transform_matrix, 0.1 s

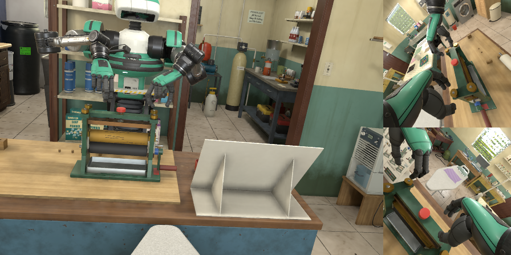R 584 -60 324, 2 0 -100, 95 30 2, 44, tips 15 17 124, 23 76 125, 7 76 125, -10 40 66, -21 39 59. L 600 139 321, 0 0 -100, -24 97 0, 43, tips 15 -18 124, 24 -76 125, 6 -76 125, -10 -40 67, -22 -39 59. Base. Camera 1789 88 630, -94 14 -31, 11 99 12
right matrix: -0.299 0.954 0.017 0.584 0.954 0.299 -0.005 -0.060 -0.010 0.015 -1.000 0.324; gripper: 0.044; thumb: 0.015 0.017 0.124; index: 0.023 0.076 0.125; middle: 0.007 0.076 0.125; ring: -0.010 0.040 0.066; little: -0.021 0.039 0.059
left matrix: -0.971 -0.240 0.001 0.600 -0.240 0.971 -0.003 0.139 0.000 -0.003 -1.000 0.321; gripper: 0.043; thumb: 0.015 -0.018 0.124; index: 0.024 -0.076 0.125; middle: 0.006 -0.076 0.125; ring: -0.010 -0.040 0.067; little: -0.022 -0.039 0.059
base: 0.000 0.000 0.000

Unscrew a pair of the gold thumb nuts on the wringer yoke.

right matrix: 0.003 1.000 0.010 0.589 1.000 -0.003 -0.005 -0.076 -0.005 0.010 -1.000 0.321; thumb: 0.014 0.017 0.124
left matrix: -0.971 -0.240 0.001 0.602 -0.240 0.971 -0.003 0.133 0.000 -0.003 -1.000 0.317; middle: 0.006 -0.075 0.125; ring: -0.011 -0.040 0.066; little: -0.021 -0.039 0.059
